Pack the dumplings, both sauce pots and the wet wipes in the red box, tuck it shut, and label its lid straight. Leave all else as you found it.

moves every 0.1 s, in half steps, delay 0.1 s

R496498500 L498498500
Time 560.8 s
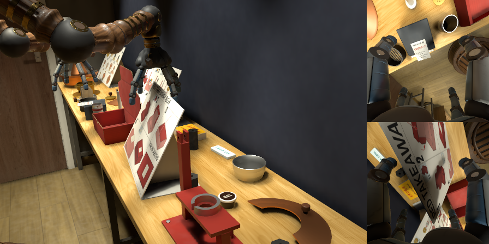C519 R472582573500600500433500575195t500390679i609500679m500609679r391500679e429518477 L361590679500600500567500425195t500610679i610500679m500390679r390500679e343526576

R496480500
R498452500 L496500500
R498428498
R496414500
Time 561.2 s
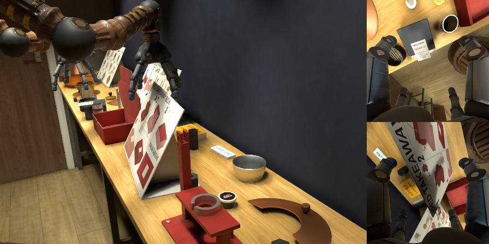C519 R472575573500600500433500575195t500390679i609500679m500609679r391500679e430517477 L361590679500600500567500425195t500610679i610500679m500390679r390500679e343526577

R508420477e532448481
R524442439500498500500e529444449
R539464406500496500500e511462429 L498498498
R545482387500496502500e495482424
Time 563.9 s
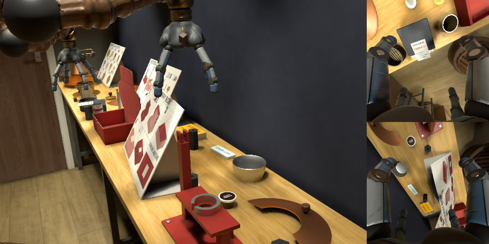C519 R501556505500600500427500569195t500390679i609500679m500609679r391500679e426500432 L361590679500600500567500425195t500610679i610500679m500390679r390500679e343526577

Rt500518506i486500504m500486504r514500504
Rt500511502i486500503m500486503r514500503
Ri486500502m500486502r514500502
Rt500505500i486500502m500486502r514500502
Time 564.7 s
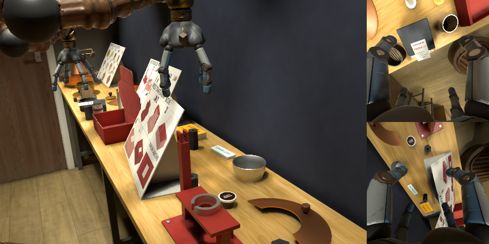C519 R501556505500600500427500569137t500418685i574500685m500574685r426500685e426500432 L361590679500600500567500425195t500610679i610500679m500390679r390500679e343526577

Rt500508499i486500499m500486499r514500499
Rt500509499i489500499m500486499r511500499 Lt500502498i500500499m500500499r500500499
Rt500509498i492500498m500486498r508500498 Lt500487504i497500500m500514504r503500500
Rt500508497i494500498m500487497r506500498 Lt500481506i496500500r504500500
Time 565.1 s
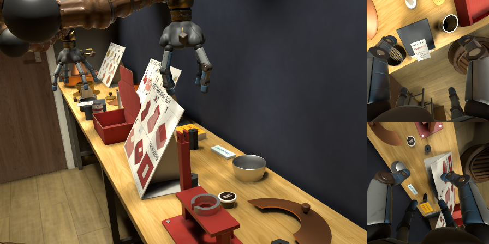C519 R501556505500600500427500569113t500426683i559500685m500559685r441500685e426500432 L361590679500600500567500425195t500610679i610500679m500390679r390500679e343526577

Rt500508497i495500498m500487497r505500498 Lt500481506i495500501m500514504r505500501
Rt500506497i495500498m500487496r505500498 Lt500489502i494500501m500514503r506500501
Ri496500498m500487496r504500498 Lt500494501i494500501m500514503r506500501
Ri496500498m500487496r504500498 Lt500495500i495500501m500514502r505500501
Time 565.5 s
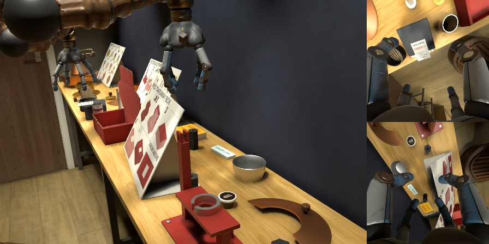C519 R501556505500600500427500569082t500439679i551500682m500541681r449500682e426500432 L361590679500600500567500425162t500589685i604500679m500407683r396500679e343526577

Ri496500498m500488495r504500498 Lt500495500i495500500m500514501r505500500
Ri497500498m500488495r503500498 Lt500495500i496500500m500514501r504500500
Rm500488494 Lt500494499i496500500m500514500r504500500
Rm500488494 Lt500495499i495500500m500514500r505500500
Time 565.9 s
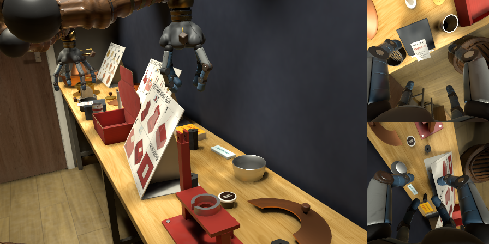C519 R501556505500600500427500569066t500440679i546500680m500525675r454500680e426500432 L361590679500600500567500425138t500583685i597500680m500425686r403500680e343526577

Rm500489494 Lt500494499m500514499
Rm500489493 Lt500494499i496500500m500514499r505500500
Rm500489493 Lt500493499i496500500m500514499r504500500
Rm500490492 Lt500493498i496500499m500513497r504500499
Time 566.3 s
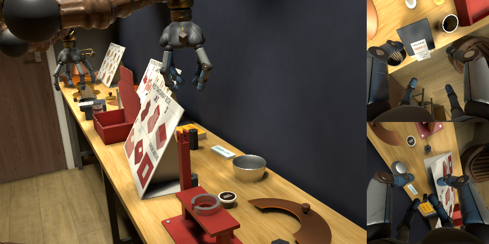C519 R501556505500600500427500569051t500440678i545500679m500511668r455500679e426500432 L361590679500600500567500425113t500575683i592500680m500443685r408500680e343526577

Rm500490492 L496498500t500492497i496500499m500513497r504500499
Rm500491492 L494498501t500492497i496500499m500513496r504500499
Rm500491491 Lt500493498m500513497
Rm500491491 Lm500513496
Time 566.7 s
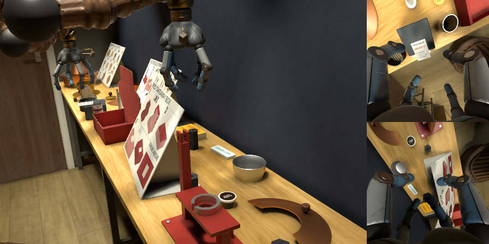C519 R501556505500600500427500569039t500440678i545500679m500499658r455500679e426500432 L361590679500600500567500425086t500564680i586500679m500459682r414500679e343526577

Rm500492491 Lt500498499m500512495
Rm500492491 Lm500512495
Rm500493490 L498498500m500512494
Rm500493490 L498496502m500512494
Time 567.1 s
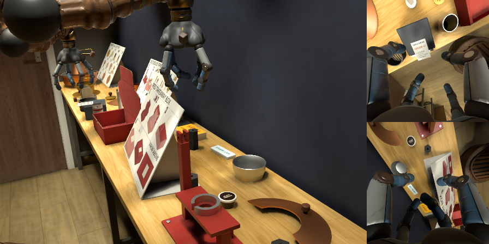C519 R501556505500600500427500569028t500440678i545500679m500488647r455500679e426500432 L360590679500600500567500425066t500560679i585500679m500474676r415500679e343526577

Rm500493490 L501492506502498498500m500511493
Rm500494490 L505488512502498496500m500511493e499500510
Rm500494490 L508482517503498494500m500511493e498504516
Rm500495489 L508478523503498494500m500510492e498502518
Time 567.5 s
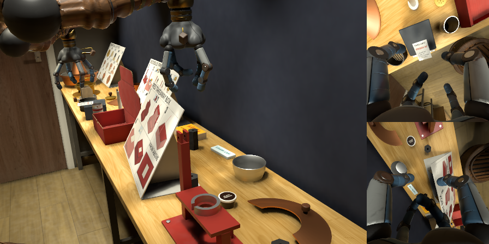C519 R501556505500600500427500569020t500440678i545500679m500480634r455500679e426500432 L361589681501600501567500426052t500560679i585500679m500489668r415500679e343526578

Rm500495489 L511474527505496493500m500510492e498500520
Rm500497491 L515470531505494491500m500510492e498500522
Rm500499493 L517464534507496489500m500509491e497502526
Rm500500495 L520460536507496489500m500509491e495502529
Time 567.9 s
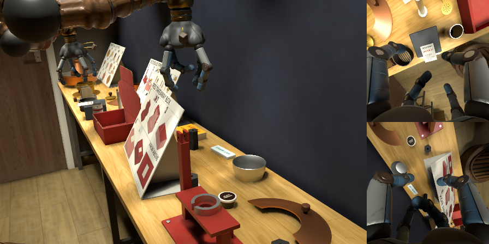C519 R501556505500600500427500569014t500440678i545500679m500474621r455500679e426500432 L365583687506600504569499428039t500560679i585500679m500501659r415500679e342527582

Rm500500495 L520456538507494489500m500508491e493502531
Rm500500496 L522452538507494487500m500508490e491504533
Rm500500497 L522450540509496485500m500508490e491504535
L522448540509496485500m500507490e490504537
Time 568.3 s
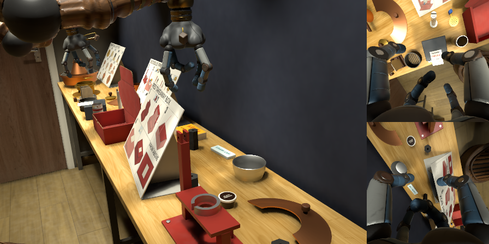C519 R501556505500600500427500569014t500440678i545500679m500474615r455500679e426500432 L370574695513599510572497431029t500560679i585500679m500512647r415500679e340528589

L524444538509496485500m500507490e486504540
L525442534507498485500m500506490e484506540
L525442532507498485500m500506489e484506542
L525444528507498485500m500505489e482506542
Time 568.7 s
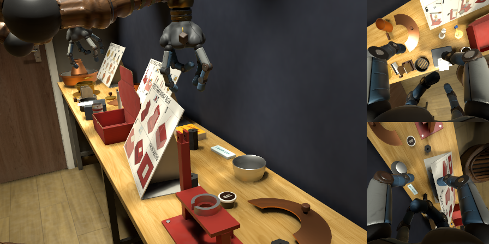C519 R501556505500600500427500569014t500440678i545500679m500474614r455500679e426500432 L377562703523596516573494432020t500560679i585500679m500521634r415500679e338529597

L524446524505500485500m500505489e478506540
L524448518505502485500m500503491e476506543
L523452512503502488500m500501493e474508541
L523458506501502488500m500500495e472508541
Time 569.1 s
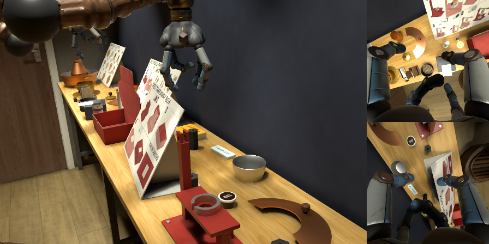C519 R501556505500600500427500569014t500440678i545500679m500474614r455500679e426500432 L383550709531593520573490433014t500560679i585500679m500526621r415500679e333530606

L522462500499504488500m500500495e470508539
L522468494499506490500m500499496e470508539
L519476486497506492500e468510537
L516482480495506492500e465510536
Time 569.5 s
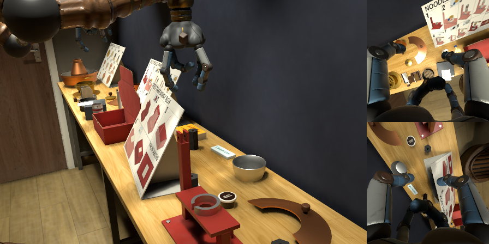C519 R501556505500600500427500569014t500440678i545500679m500474614r455500679e426500432 L389541709538591519571485431014t500560679i585500679m500526615r415500679e326532614

L514486479495508494500e465508536
L510492475496512498500e467506533
L508494477498516500500e467504533
L508490481502520500500e467502535
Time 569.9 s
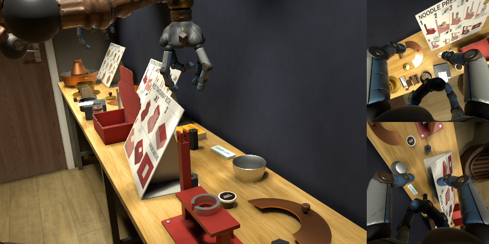C519 R501556505500600500427500569014t500440678i545500679m500474614r455500679e426500432 L393539704540590514566482427015t500560679i585500679m500526614r415500679e319535621

L505490485506524501500e469500535
L501488492512530503500e471496535
L500486498517534504500e473494535
L500486500521536506500e473492537
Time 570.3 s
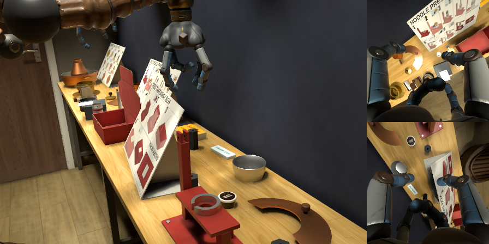C519 R501556505500600500427500569014t500440678i545500679m500474614r455500679e426500432 L395537700540591512553488416015t500560679i585500679m500526614r415500679e311535628

L498488504523538508500e473490537
L497490506523540510500e473490535
L494492505521540510500e473490535
L492496503521538510500e473492531
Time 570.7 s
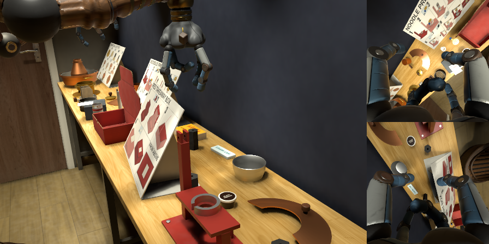C519 R501556505500600500427500569014t500440678i545500679m500474614r455500679e426500432 L395534701538591517526507404015t500560679i585500679m500526614r415500679e305534636

L490502503519536510500e471492529
L488508501517534510500e473492527
L486512499515532513500e472492525
L488514497513532513500e474492523
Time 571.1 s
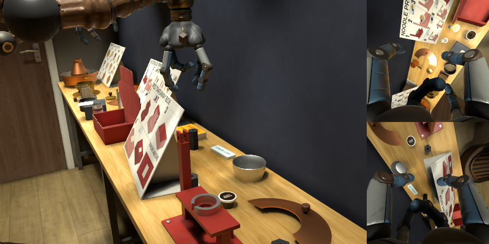C519 R501556505500600500427500569014t500440678i545500679m500474614r455500679e426500432 L394535702536591520501521402015t500560679i585500679m500526614r415500679e298533642

L486514499513530511500e476492520
L486516499511528511500e476494518
L484518498509526511500e478494518
L483518496507522509500e479494516
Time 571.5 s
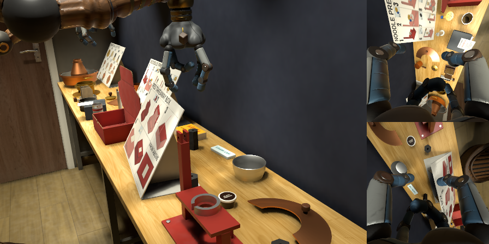C519 R501556505500600500427500569014t500440678i545500679m500474614r455500679e426500432 L391539701532592522473531409015t500560679i585500679m500526614r415500679e292532646

L483518496507520509500e481494514
L484518498507520509500e483494512
L486516497505518508500e487494511
L488514497503514506500e489494511
